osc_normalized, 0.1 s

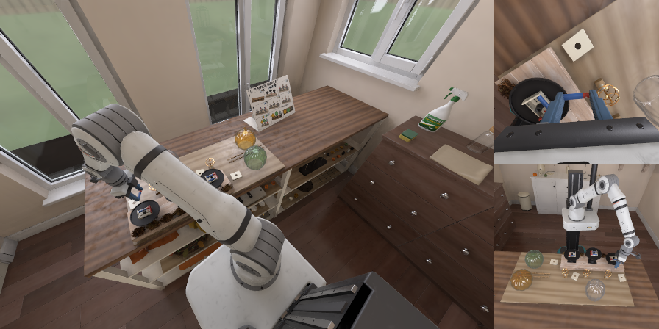R 612 227 123, 1 -12 -99, 84 -54 7, 43. Base. Head -40 49. Camera -16 100 791, 50 -42 -76, -64 -77 0

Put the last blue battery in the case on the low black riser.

[-0.104, 0.018, 0.025, 0.033, -0.023, -0.311, 0.41, 0.000, 0.000, 0.000, 0.000, 0.000]
